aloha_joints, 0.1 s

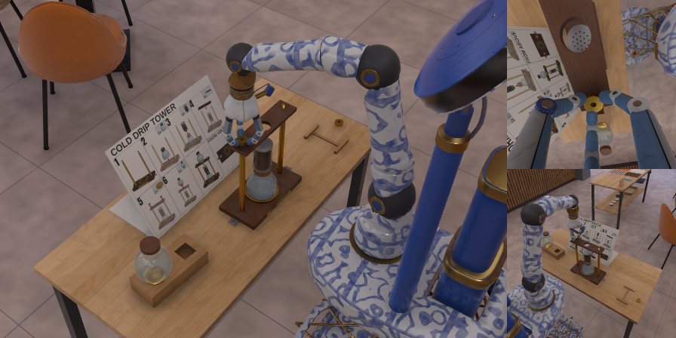R joints 15 11 22 100 -4 69 -124, 472 29 303, 0 0 -100, -67 74 0, 22, tips 0 -17 146, 19 10 146, -15 10 146. Torso joints 471. Base. Camera -211 1041 1435, 38 -59 -71, -84 -55 1
[0.265, 0.196, 0.385, 1.751, -0.075, 1.208, -2.163, 0.16, 0.000, -0.017, 0.146, 0.019, 0.010, 0.146, -0.015, 0.010, 0.146, 0.471, 0.000, 0.000, 0.000]

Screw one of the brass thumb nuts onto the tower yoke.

[0.215, 0.194, 0.325, 1.753, -0.065, 1.207, -1.660, 0.05, 0.000, -0.004, 0.139, -0.002, -0.001, 0.135, 0.003, 0.000, 0.136, 0.471, 0.000, 0.000, 0.000]
